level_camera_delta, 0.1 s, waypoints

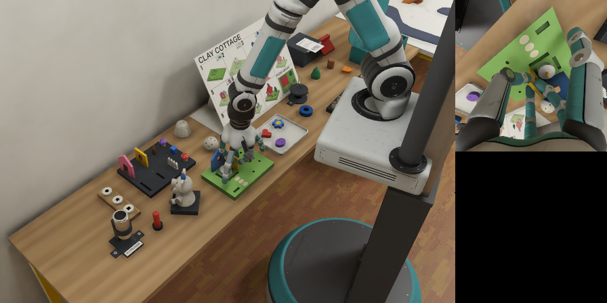R 30 1017 1009, -4 100 4, -75 -5 66, 12, tips 0 -13 144, 89 -29 145, 10 11 145, -10 11 145, -89 -29 145. Base. Camera 1083, 0 70 72, 100 0 0

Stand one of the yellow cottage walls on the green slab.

R501500499500501500501t500499500i500500500m500500499r500500499l499500500 B500500500
